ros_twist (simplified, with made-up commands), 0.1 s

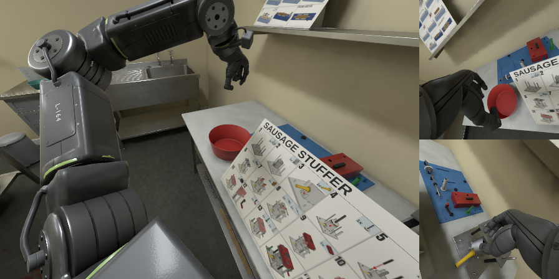R 489 -278 357, 0 0 -100, 100 0 0, 21, tips 12 22 105, 20 56 105, 5 56 105, -8 34 55, -18 33 50. L 489 265 461, 0 0 -100, -100 0 0, 25, tips 13 -13 91, 13 -65 91, 5 -37 63, -8 -34 55, -18 -33 50. Base. Head 40 40. Camera 112 46 621, 58 50 -65, 65 -76 0

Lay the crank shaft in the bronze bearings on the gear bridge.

right_twist: {linear: {x: 0.011, y: 0.021, z: 0.000}, angular: {x: -0.02, y: 0.01, z: 0.00}}
right_gripper: {position: 0.021}
right_thumb: {thumb_x: 0.000, thumb_y: 0.000, thumb_z: 0.000}
right_index: {index_x: 0.000, index_y: 0.000, index_z: 0.000}
right_middle: {middle_x: 0.000, middle_y: 0.000, middle_z: 0.000}
right_ring: {ring_x: 0.000, ring_y: 0.000, ring_z: 0.000}
right_little: {little_x: 0.000, little_y: 0.000, little_z: 0.000}
left_twist: {linear: {x: 0.011, y: 0.023, z: -0.009}, angular: {x: -0.02, y: 0.01, z: 0.00}}
left_gripper: {position: 0.025}
left_thumb: {thumb_x: 0.000, thumb_y: 0.000, thumb_z: 0.000}
left_index: {index_x: 0.000, index_y: 0.000, index_z: 0.000}
left_middle: {middle_x: 0.000, middle_y: 0.000, middle_z: 0.000}
left_ring: {ring_x: 0.000, ring_y: 0.000, ring_z: 0.000}
left_little: {little_x: 0.000, little_y: 0.000, little_z: 0.000}
cmd_vel: {linear: {x: 0.098, y: 0.221}, angular: {z: -0.41}}
head: {pan: 0.00, tilt: 0.00}
